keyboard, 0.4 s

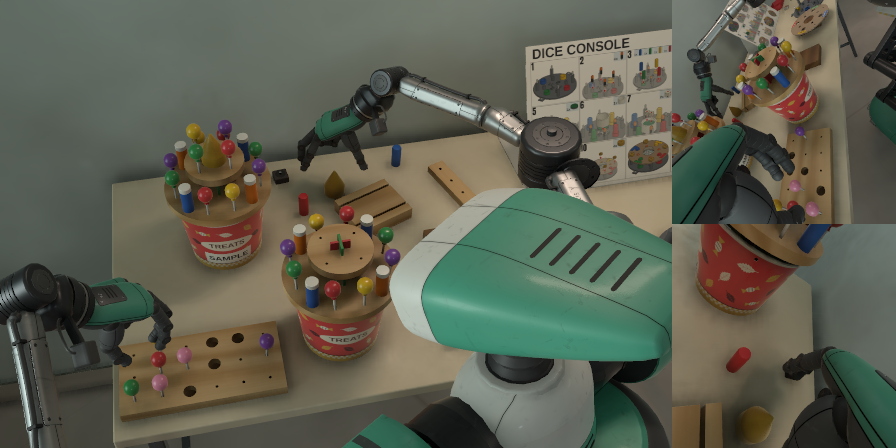R -9 1048 1139, 0 100 -1, -100 0 6, 96, tips 15 -12 123, 24 106 124, 6 107 125, -10 40 69, -21 39 62. L -267 880 590, 0 100 0, -75 0 -66, 32, tips 15 -23 124, 24 -71 125, 6 -71 125, -10 -40 66, -22 -39 59. Base. Camera 1126, 0 73 68, 100 0 0

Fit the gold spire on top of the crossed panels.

R> d1 f35 x23 thumb 0 17 1 index 0 -14 1 middle 0 -16 0 ring 0 0 -1 little 0 0 -1 L> x1
